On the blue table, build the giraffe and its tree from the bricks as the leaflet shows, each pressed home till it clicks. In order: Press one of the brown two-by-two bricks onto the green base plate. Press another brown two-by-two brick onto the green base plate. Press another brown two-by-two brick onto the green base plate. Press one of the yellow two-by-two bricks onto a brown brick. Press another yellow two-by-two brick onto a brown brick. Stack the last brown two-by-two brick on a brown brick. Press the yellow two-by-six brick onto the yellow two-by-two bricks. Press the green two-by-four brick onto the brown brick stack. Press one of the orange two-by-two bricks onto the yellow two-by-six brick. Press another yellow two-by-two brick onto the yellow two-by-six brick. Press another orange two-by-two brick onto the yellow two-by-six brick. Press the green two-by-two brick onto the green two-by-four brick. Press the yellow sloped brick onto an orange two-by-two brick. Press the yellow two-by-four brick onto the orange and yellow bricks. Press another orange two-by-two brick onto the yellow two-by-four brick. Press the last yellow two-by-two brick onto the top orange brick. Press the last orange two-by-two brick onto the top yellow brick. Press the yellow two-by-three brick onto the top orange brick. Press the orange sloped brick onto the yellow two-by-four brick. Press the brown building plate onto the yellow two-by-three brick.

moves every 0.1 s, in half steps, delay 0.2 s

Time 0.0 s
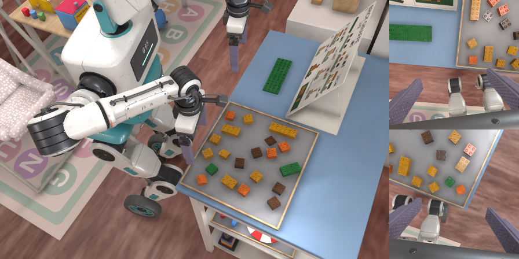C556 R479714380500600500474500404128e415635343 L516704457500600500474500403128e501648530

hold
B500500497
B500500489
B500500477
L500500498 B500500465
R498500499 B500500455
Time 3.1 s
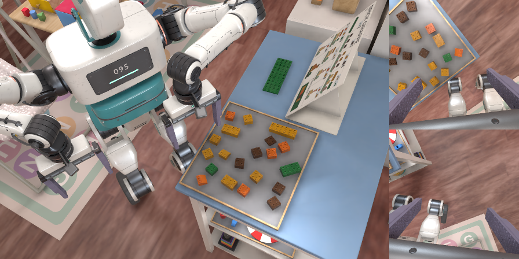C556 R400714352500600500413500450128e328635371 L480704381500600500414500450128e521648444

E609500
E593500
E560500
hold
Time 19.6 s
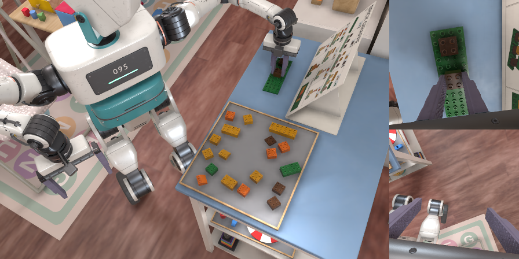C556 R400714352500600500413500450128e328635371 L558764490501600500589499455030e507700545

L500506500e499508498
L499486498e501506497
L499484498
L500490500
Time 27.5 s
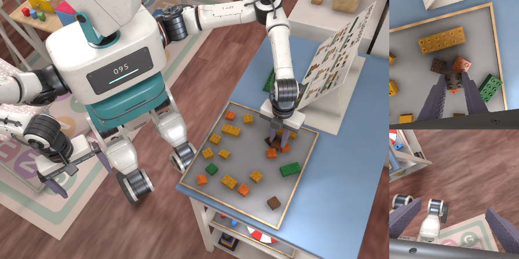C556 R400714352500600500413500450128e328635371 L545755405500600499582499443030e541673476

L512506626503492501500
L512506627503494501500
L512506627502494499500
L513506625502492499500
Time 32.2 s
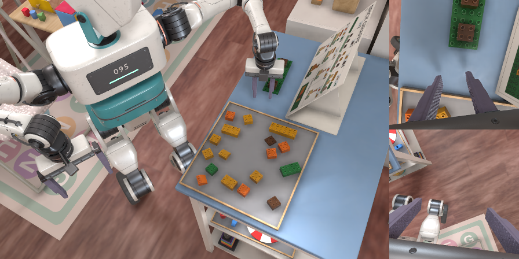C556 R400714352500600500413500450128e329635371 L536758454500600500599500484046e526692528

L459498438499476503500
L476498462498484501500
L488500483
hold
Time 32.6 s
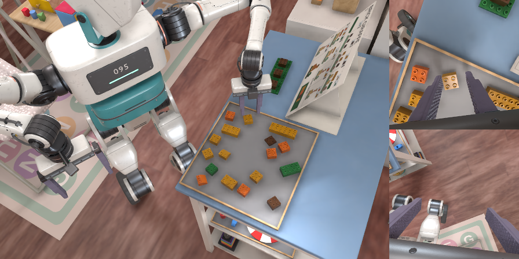C556 R400714352500600500413500450128e329635371 L524757437500600501600500507046e537682510

hold
hold
L500514500
L499528498
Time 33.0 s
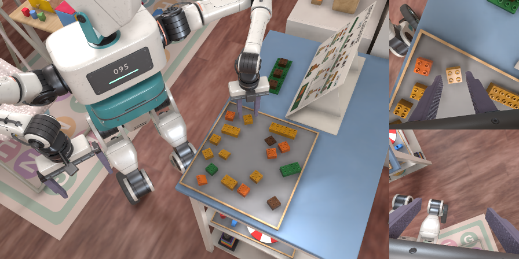C556 R400714352500600500413500450128e328635371 L522757435500600500599500511046e538681507

L500532500
L502528499500500500460
L500518500500500500460
L500508500500500500460
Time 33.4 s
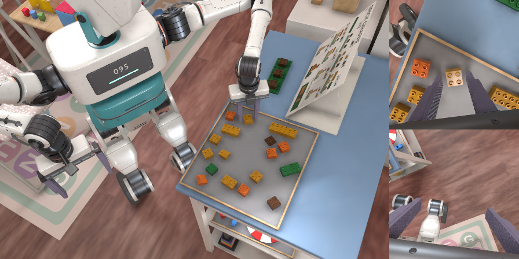C556 R400714352500600500413500450128e328635371 L522762434500600500599500510046e538681507

L500502500500500500460
L500500500500500500490
L500500500500500500490
L500500500500500500490
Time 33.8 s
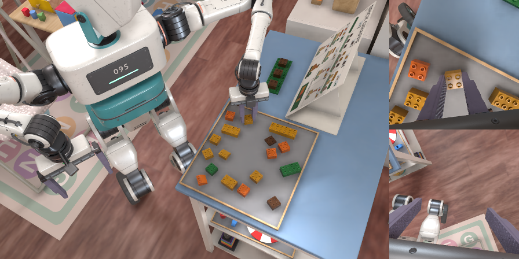C556 R400714352500600500413500450128e328635371 L522764434500600500599500511030e538681506

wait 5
L500488500
L504474505
L515466524500506500500
L528464547500512500500
L544476574500516500500
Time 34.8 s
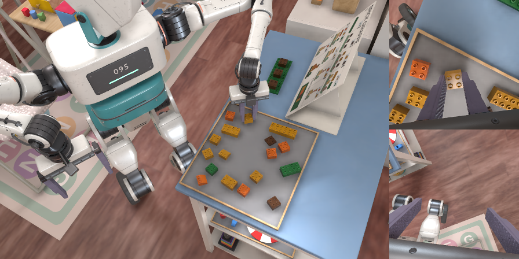C556 R400714352500600500413500450128e328635371 L523762435500600500599500511030e538681507

L557490592500520500500
L562496601502522499500e435554592
L563498603502524499500e434550575
L562498601502524499500e435544562
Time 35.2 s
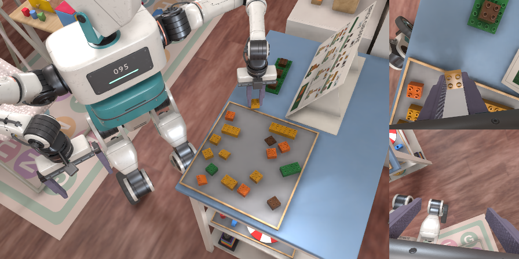C556 R400714352500600500413500450128e328635371 L531756449500600499600500499030e529689525

L562498601502524499500e441532549
L563498603504524499500e449514542
L563498603504524499500e456494537
L565496602502524499500e465490527
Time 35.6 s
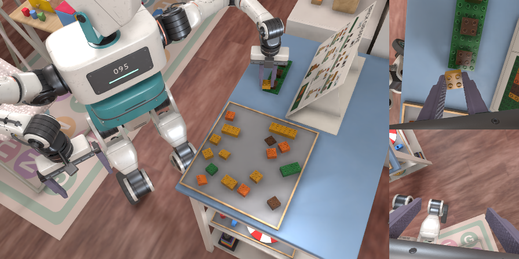C556 R400713352500600500413500450128e328635371 L545756471499600499598501481030e514699540

L563496598501522497500e470496522
L555498587501520497500e481494513
L545498571502516499500e491480510
L529506545502510499500e498480505
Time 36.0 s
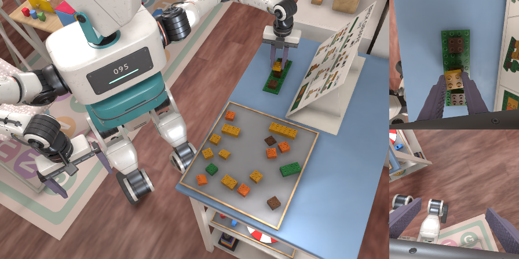C556 R400714352500600500413500450128e328635371 L558755493499600499593500464030e506699546

L516512522501506497500e499490503
L507512508
L503508501
L500506500
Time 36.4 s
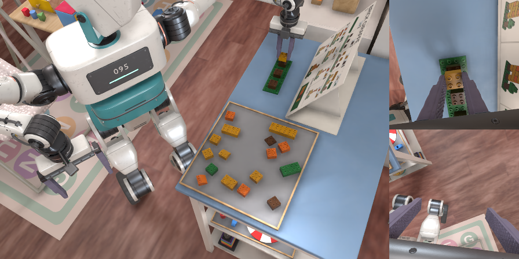C556 R400714353500600500413500450128e328635371 L565756504500600500590500456030e504696548

hold
hold
hold
hold
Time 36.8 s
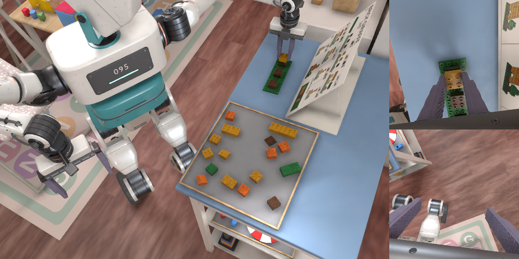C556 R400714352500600500413500450128e328635371 L565758504500600500590500456030e504696548

L499504498
L499508498
L500510500
L501512502
L499514503
L498516501501500502500
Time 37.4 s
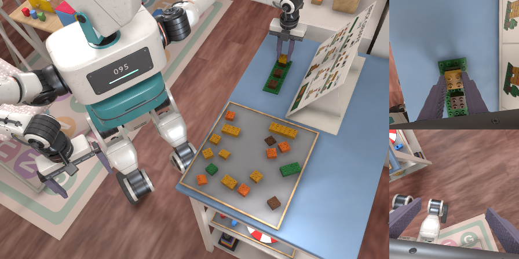C556 R400714352500600500413500450128e328635371 L565759504500600500590500456030e504696548

L498516501
hold
hold
L500506500
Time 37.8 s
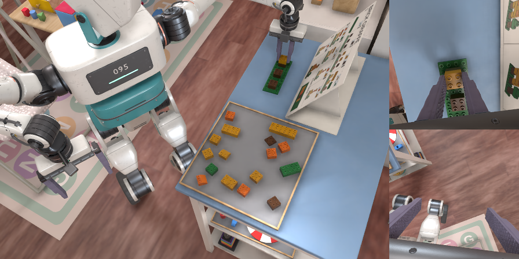C556 R400714352500600500413500450128e328635371 L565760504500600500590500456030e504696548

L500502500500500500516
L500500500
hold
hold
hold
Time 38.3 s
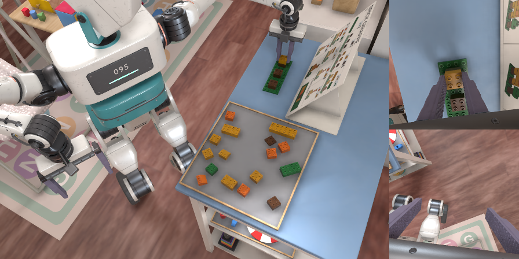C556 R400714352500600500413500450128e328635371 L565760504500600500590500456030e504696548

hold
L500498500
L499486498
L495472493
L478466476e503504497
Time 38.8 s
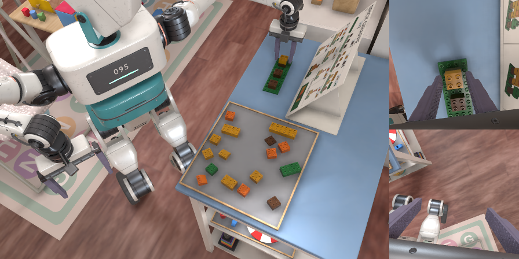C556 R400714352500600500413500450128e328635371 L565760504500600500590500456046e504696548

L461468452500502500500e503508497
L442482429e507502495
L428498413500504500500e514500491
L424506406e521496488
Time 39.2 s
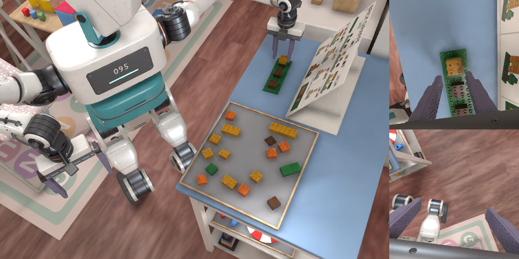C556 R400714352500600500413500450128e328635371 L561753499501600500589500455046e504696548

L423506405499502503500e533492480
L421506405499504503500e544490469
L422506403e553488459
L420506403499502503500
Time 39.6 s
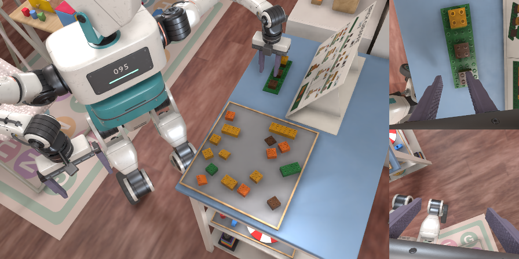C556 R400714352500600500413500450128e329635371 L545754479501600501588500453046e509695545

L422506403498504501500
L420506403498504501500
L420506403
L422506403499502503500
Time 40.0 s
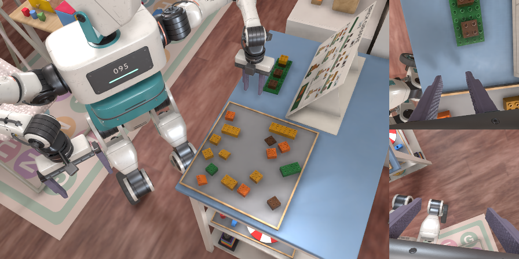C556 R400714353500600500413500450128e329634371 L527755459501600501587500451046e523690533

L422506403499504503500
L422506403
L422506403498504501500e532468352
L426504408e511470355
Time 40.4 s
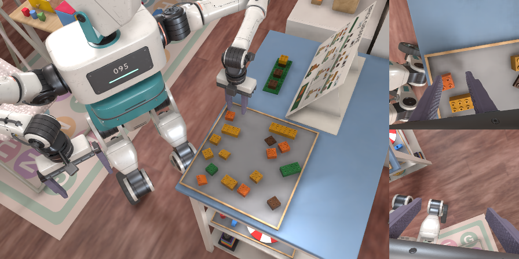C556 R400714352500600500413500450128e329634371 L510756438501600501586500449046e538682507

L434504418496502501500
L453502440
L472500463499502503500
L488502483
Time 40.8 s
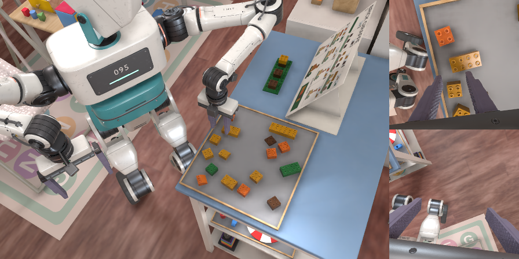C556 R400714352500600500413500450128e328635372 L495757419501600501585500447046e541677476

L495502493
L499500498
hold
L500502500
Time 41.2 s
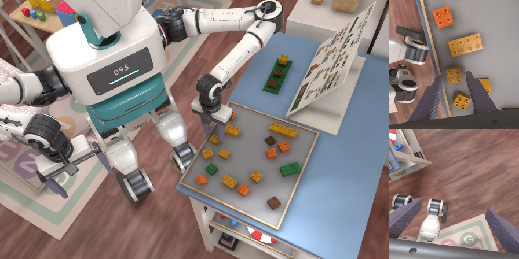C556 R400714352500600500413500450128e328635372 L491757414500600501584500447046e540676469

L500514500
L500528500
L502532499
L502528499500500500460
L500518500500500500460
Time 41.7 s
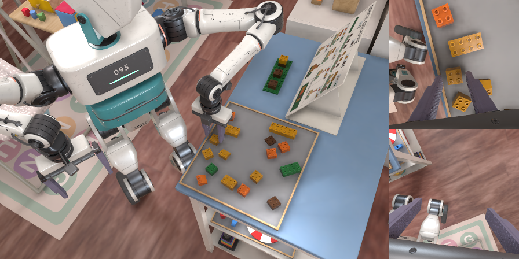C556 R400714352500600500413500450128e328635372 L491760414500600500584500446046e540678468

L498508501500500500460
L500502500
L500500500500500500466
hold
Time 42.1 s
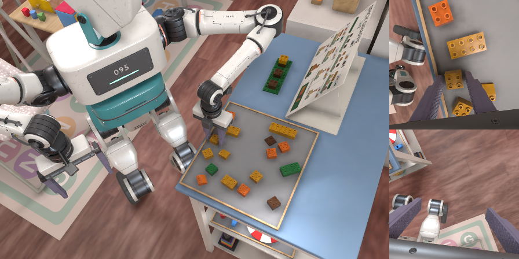C556 R400714352500600500413500450128e328635372 L491765414500600500584500447034e541680468

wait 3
L500486500
L504470505
L522458524
L540456545500498500500
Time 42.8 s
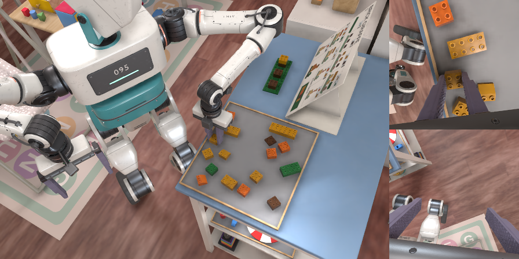C556 R400714352500600500413500450128e328635372 L491763414500600500584500447030e541679468

L561470569500496500500e504498616
L576488585
L582498591502496499500
L583502595
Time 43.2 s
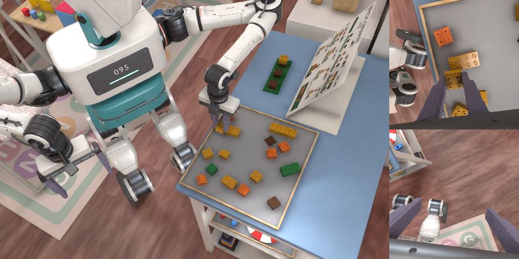C556 R400714352500600500413500450128e328635371 L499755423500600500585500448030e542678485

L583502595501496497500
L583500595501496497500
L583500595502496499500e430538606
L585500595502496499500e431536585
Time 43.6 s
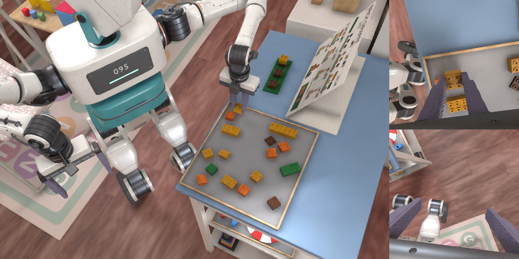C556 R400714352500600500413500450128e328635371 L517755443499600499587500450030e534685517

L585500593e435530568
L585500595503496497500e443520553
L585500595e452514539
L585500593502496499500e462510529
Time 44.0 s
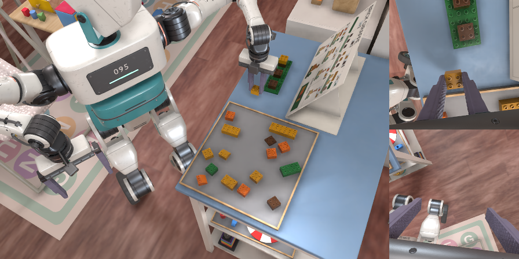C556 R400714353500600500413500450128e328635371 L535755464499600499588500452030e518693538

L578500585502496499500e475506518
L564502570e481504513
L542508546
L523514523
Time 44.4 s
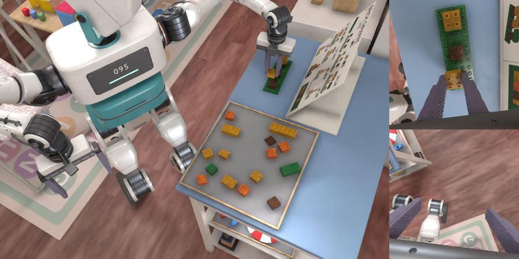C556 R400714353500600500413500450128e328635371 L552755483499600499589500455030e509696545

L512514509502498499500
L503508501
L500502500
hold
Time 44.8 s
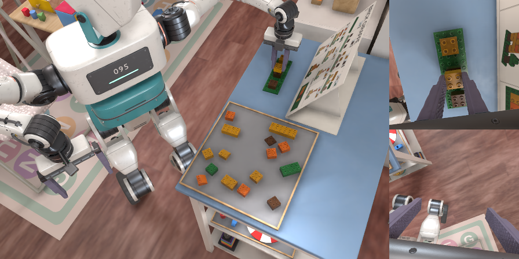C556 R400714352500600500413500450128e328635371 L558757490500600500590500455030e508696546

hold
L500506500
L501510497
L500512500
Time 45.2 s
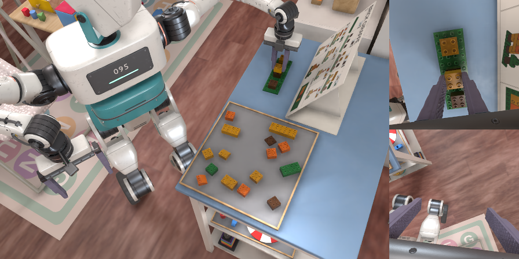C556 R400714352500600500413500450128e328635371 L558757490500600500590500456030e508696546

L500512500
L498514501
L498516501
L498514501
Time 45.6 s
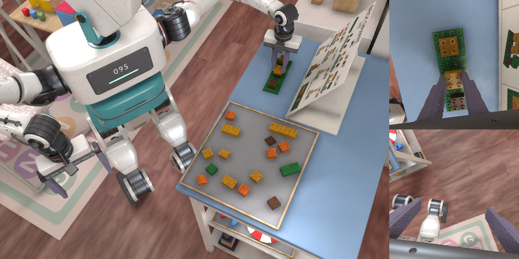C556 R400714352500600500413500450128e328635371 L558760490500600500590500456030e508695546

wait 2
L500506500
L500502500500500500516
L500500500
hold
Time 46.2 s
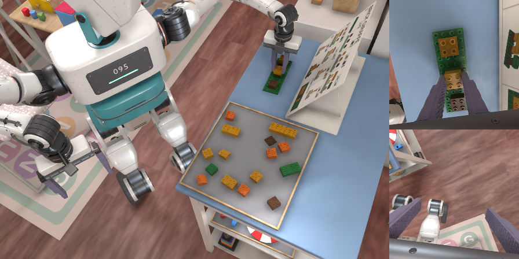C556 R400714352500600500413500450128e328635371 L558760490500600500590500456030e508695546

hold
L500498500
L499486498
L499474492e505506496
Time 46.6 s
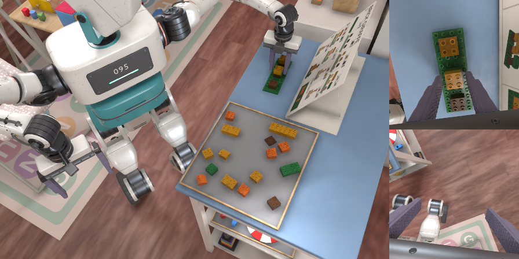C556 R400714352500600500413500450128e328635371 L558760490500600500590500456046e508695546

L495466470500494500500
L492466443498488501500
L486480414498484501500
L482496392498478501500
